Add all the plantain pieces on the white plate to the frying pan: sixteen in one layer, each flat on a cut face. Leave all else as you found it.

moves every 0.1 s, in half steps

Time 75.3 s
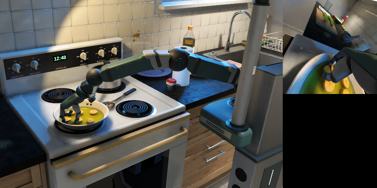C526 R428676538500600501400500492015t515525624i515568626m507543574e543604550

R504452504
R510434510t500497500i500503500
R528424526500504500500
R547424541500506500500t500498500
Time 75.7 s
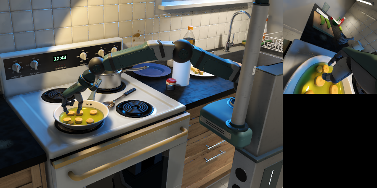C526 R432662542500600501400500494019t515523624i515571626m507543574e546595551

R563432556500508500500
R572444564499510499500
R576456571499512499500
R580464572499514499500
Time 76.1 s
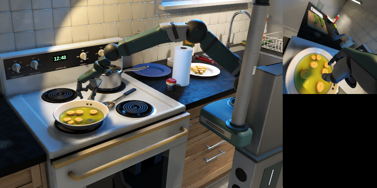C526 R447651555499600500400499502019t515523624i515571626m507543574e559575556

R582470574497516500500
R582472576497518500500
R582474576496520502500
R582474576493524502500
